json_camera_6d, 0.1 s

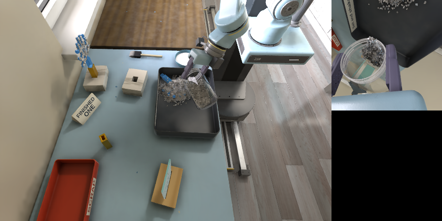R 115 -121 632, -40 71 59, 79 -7 61, 61. Base. Camera 614, 1 -51 -86
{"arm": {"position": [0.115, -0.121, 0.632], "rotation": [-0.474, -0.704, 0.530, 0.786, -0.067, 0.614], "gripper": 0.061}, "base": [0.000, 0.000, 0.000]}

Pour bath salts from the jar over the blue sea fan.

{"arm": {"position": [0.116, -0.123, 0.623], "rotation": [-0.600, -0.738, 0.307, 0.669, -0.253, 0.699], "gripper": 0.052}, "base": [0.000, 0.000, 0.000]}
